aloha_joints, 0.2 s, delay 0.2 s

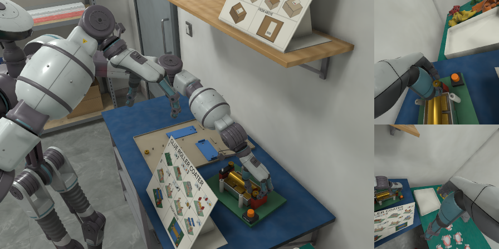R joints 105 38 -60 109 70 -106 61, 637 -106 645, 0 0 -100, 100 0 0, 119, tips 21 -14 152, 30 130 154, 6 130 155. L joints 85 34 -98 67 66 -37 32, 885 190 108, 0 -1 -100, -97 26 -1, 24, tips 21 -36 153, 30 -81 154, 6 -80 155. Torso joints 561. Base. Camera 1058 -808 1118, -34 76 -56, 92 38 -6
[1.485, 0.597, -1.705, 1.177, 1.149, -0.653, 0.556, 0.20, 0.021, -0.036, 0.153, 0.030, -0.081, 0.154, 0.006, -0.080, 0.155, 1.833, 0.671, -1.040, 1.896, 1.228, -1.855, 1.067, 1.00, 0.021, -0.014, 0.152, 0.030, 0.130, 0.154, 0.006, 0.130, 0.155, 0.561, 0.000, 0.000, 0.000]

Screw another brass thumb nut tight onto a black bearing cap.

[1.485, 0.597, -1.705, 1.177, 1.149, -0.653, 0.556, 0.00, 0.025, -0.069, 0.142, 0.029, -0.059, 0.148, 0.007, -0.066, 0.150, 1.833, 0.671, -1.040, 1.896, 1.228, -1.855, 1.068, 1.00, 0.021, -0.014, 0.152, 0.030, 0.130, 0.154, 0.006, 0.130, 0.155, 0.561, 0.000, 0.000, 0.000]
